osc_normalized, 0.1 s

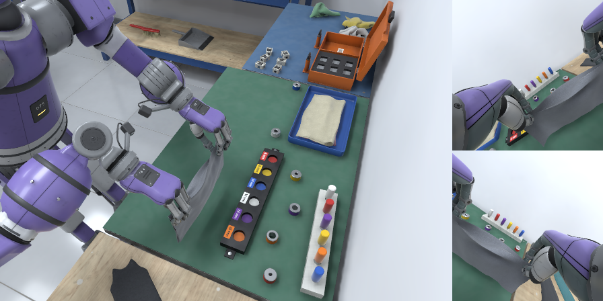R 492 -91 158, 24 1 -97, 97 1 24, 0, tips 16 42 121, 21 57 124, 4 58 124, -13 56 121. L 491 103 158, 24 0 -97, -97 -1 -24, 0, tips 16 -42 123, 21 -57 125, 4 -57 125, -13 -53 122. Base. Camera 736 -380 731, -28 62 -73, 91 40 0

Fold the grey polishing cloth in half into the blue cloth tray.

[0.000, 0.000, 0.000, 0.000, 0.000, 0.000, 1.00, 0.000, 0.000, 0.000, 0.000, 0.000, 0.000, 0.000, 0.000, 0.000, 0.000, 0.000, 0.000, 0.000, 0.000, 0.000, 0.000, 0.000, 0.000, 1.00, 0.000, 0.000, 0.000, 0.000, 0.000, 0.000, 0.000, 0.000, 0.000, 0.000, 0.000, 0.000, 0.004, 0.022, 0.000]
